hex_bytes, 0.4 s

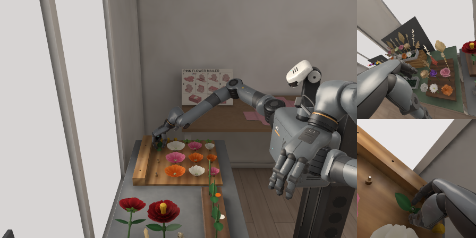R -116 870 1502, 0 100 1, -100 0 0, 10, tips 17 27 124, 25 65 125, 6 43 74, -13 40 66. L 273 438 599, 0 100 0, 80 1 60, 96, tips 17 13 122, 29 -106 123, 6 -107 125, -18 -107 121. Base. Camera 910, 0 42 91, 100 1 0

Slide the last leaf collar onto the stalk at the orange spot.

8047FC821800800800FFF80183E8007F87A1802800800800800800800800800800800800800000800800800800800800800800800800800800800800800
